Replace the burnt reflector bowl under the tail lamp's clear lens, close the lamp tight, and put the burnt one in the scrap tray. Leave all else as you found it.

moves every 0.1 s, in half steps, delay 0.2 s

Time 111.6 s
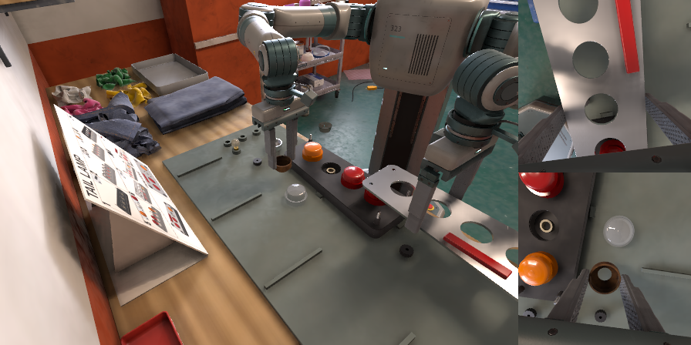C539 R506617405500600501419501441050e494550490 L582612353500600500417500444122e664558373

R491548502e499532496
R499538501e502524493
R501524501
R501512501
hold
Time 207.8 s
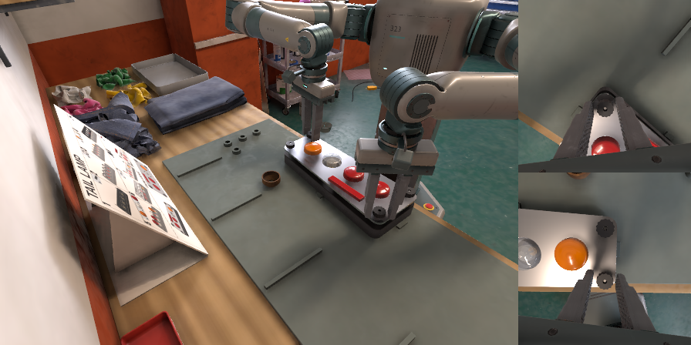C539 R532619440500600500435501576036e483546510 L559619360500600500400500492036e642559377

R501498501500356500500e499518496 L501500501501356501500
R501500501500356500500 L501498501500356500500
R500500503499356501500 L501498501500356500500
R501498501499356501500e499518496 L501496501500356500500
R501498501500356500500 L501498501500356500500
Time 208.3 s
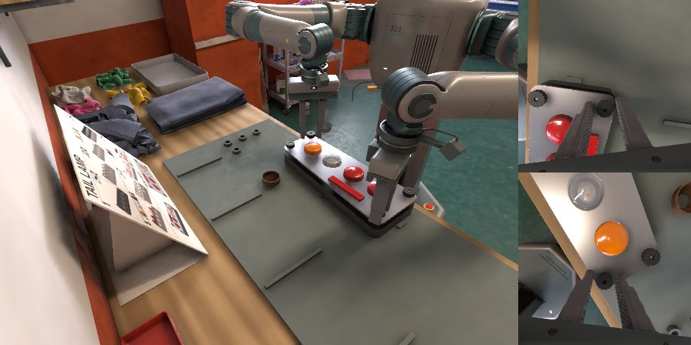C539 R532619441500600500402500480036e483550510 L559619360500600500459500409036e643559377

R501498501500356500500 L501498501500356500500
R501500501500356500500e499514499 L501500501500356500500
R501498501499356501500 L501498501500356500500
R501498501499356501500 L503498503500356500500
R501498501500356500500 L503496503500356500500
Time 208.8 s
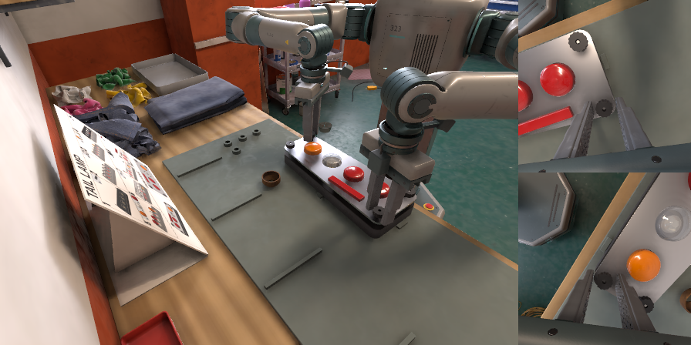C539 R532619440500600500470500405036e482553510 L559619360500600500560500420036e643559377

R501498501500356500500e502514493 L501498501500356500500
R501498501500356500500 L501498501500356500500
R501498501499356501500 L501498501500356500500
R501498501499356501500e500512497 L503498503500356500500
R501498501500356500500 L501498501500356500500
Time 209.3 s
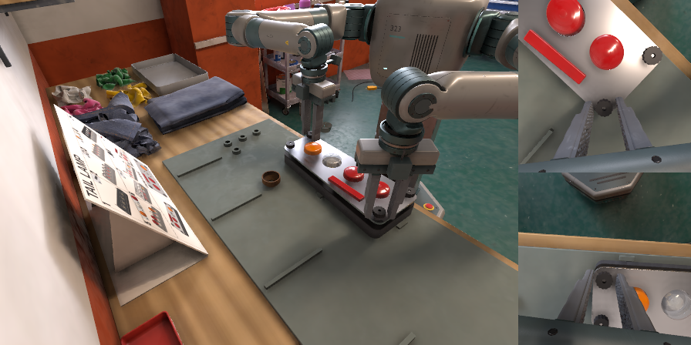C539 R532619440500600500569500428036e482556509 L559619360500600500599500514036e643559377

R501498501500362500500 L501498501500360500500
R501498501500372500500 L501498501500372500500
R501498501500402500500 L501498501500402500500
R501498501500434500500e502504496 L501498501500434500500
R501498501500466500500 L501498501500466500500
